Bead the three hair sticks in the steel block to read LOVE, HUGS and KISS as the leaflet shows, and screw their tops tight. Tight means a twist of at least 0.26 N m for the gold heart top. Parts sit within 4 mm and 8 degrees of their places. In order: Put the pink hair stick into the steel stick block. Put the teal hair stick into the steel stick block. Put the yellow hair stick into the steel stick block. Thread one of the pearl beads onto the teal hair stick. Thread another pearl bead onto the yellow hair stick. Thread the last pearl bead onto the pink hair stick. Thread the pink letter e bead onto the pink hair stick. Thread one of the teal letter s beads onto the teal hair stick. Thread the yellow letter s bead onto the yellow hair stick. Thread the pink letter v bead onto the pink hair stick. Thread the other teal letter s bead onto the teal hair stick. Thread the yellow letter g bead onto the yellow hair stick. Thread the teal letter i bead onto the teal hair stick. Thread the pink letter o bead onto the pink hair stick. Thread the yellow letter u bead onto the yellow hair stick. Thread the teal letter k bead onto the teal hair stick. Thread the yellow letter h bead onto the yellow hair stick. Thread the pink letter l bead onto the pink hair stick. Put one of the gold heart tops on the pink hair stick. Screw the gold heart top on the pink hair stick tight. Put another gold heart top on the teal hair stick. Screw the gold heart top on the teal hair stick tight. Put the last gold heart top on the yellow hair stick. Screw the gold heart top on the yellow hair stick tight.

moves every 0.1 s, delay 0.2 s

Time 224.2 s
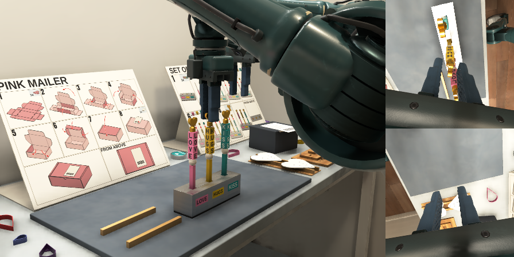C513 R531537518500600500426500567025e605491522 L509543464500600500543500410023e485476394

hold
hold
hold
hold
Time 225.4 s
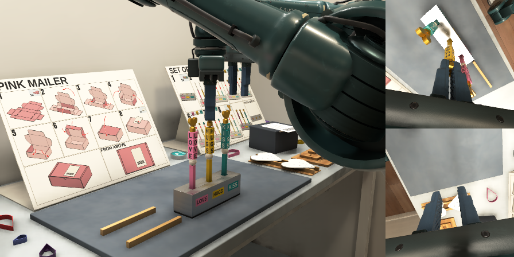C513 R531537518500600500426500567025e605491522 L509543464499600500490500401005e483479394

L500501499500554500500
L500501499500554499500e496510501
L500501500500554499500
L500501500500554500500
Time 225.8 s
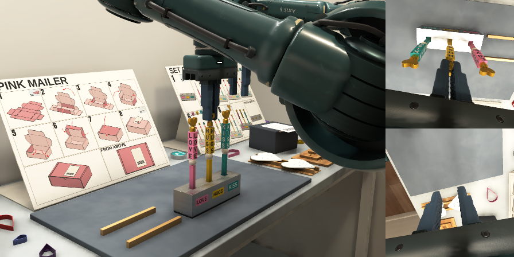C513 R531537518500600500426500567025e605491522 L509543464499600500420499440005e481485394

L500500500500554500500e497510502
L500500500500554499500
L500500500500554499500e498507501
L500501500500553500500
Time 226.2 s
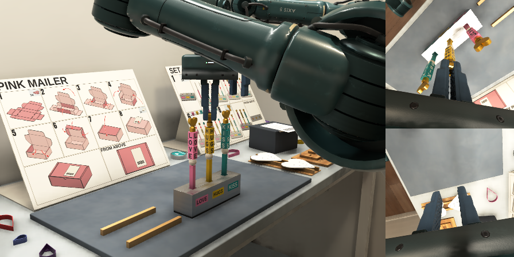C513 R531537518500600500426500567025e605491521 L509543464499600500400500509005e480489395

L500501500500544500500
L500500500500533500515
L500500500500518500510
L500501500500506500500
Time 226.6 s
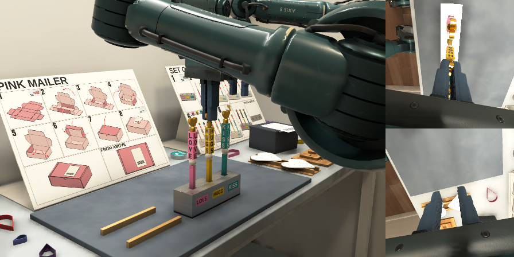C513 R531537518500600500426500567025e605491521 L509543464499600499442500582005e479493395

hold
L500500500500496500514e501495499
L500500500500477500500
L500500500500456500500
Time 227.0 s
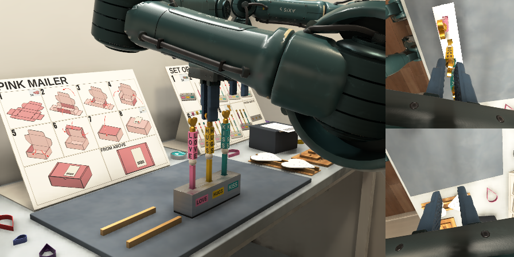C513 R531537518500600500426500567025e605491522 L509543464499600499457500590015e479494396

L500500500500447500500
L500500500500446500500e502490497
L500500500499446500500
L500499500499446500500
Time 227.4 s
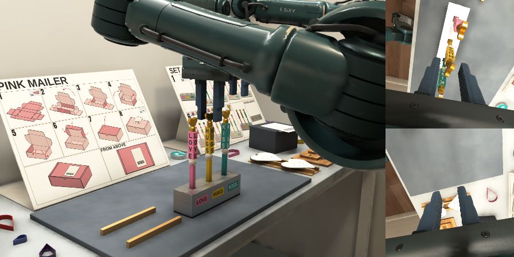C513 R531537518500600500426500567025e605491522 L509543464500600500416500554029e479491395

L500500500500446501500e503490498
L500500500500446501500
L501500500500446500500e504489499
L500500500500446500500
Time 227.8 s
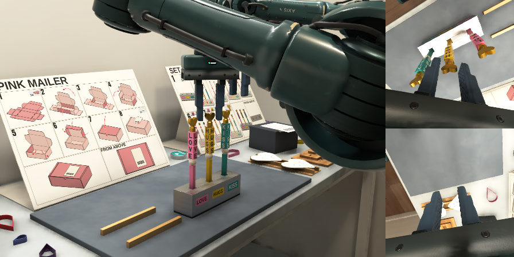C513 R531537518500600500426500567025e605491522 L509543464499600499403499474029e480487394

L500500500499446500500e505488499
L500500500499446500500
L500499500500446500500
L500500500500448500494e506488498
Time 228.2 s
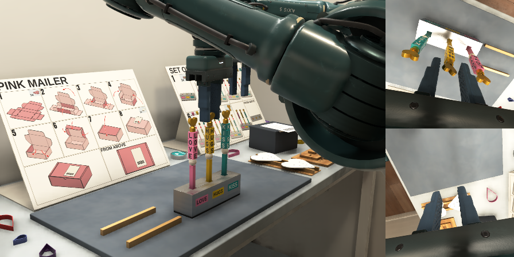C513 R531537518500600500426500567025e605491522 L509544464500600499454499411029e482482394

L499500500500456501500
L500500500500467501500
L501500500500482500500
R500500500 L500500500
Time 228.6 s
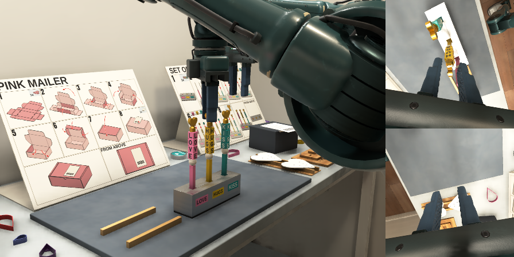C513 R531537518500600500426500567025e605491522 L509543464499600499529500404023e485477394

hold
L500500500500500500477
L500500500
hold
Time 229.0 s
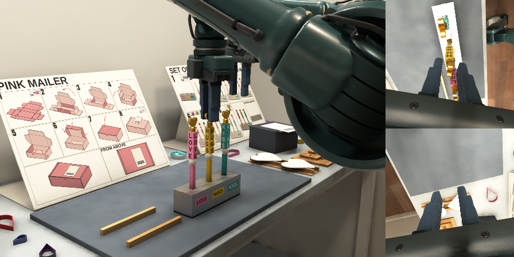C513 R531537518500600500426500567025e605491522 L509543464499600500544500410023e485476394

hold
hold
hold
L500500500500523500500
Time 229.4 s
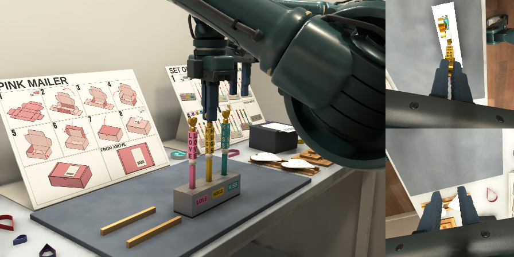C513 R531537518500600500426500567025e605491522 L509543464500600500544500410006e485476394

L500500500500546500500e495510501
L500500500500554499500
L500500500500554499500e494511501
L500500500501554499500
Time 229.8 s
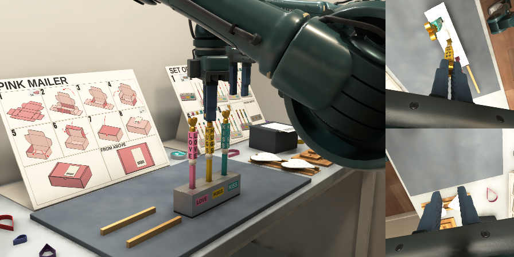C513 R531537518500600500426500567025e605491522 L509543464499600499511499401006e484478394

L500500500501554499500
L500500500500554500500e496510501
L501500500500554500500
L501500500500554499500e497509501
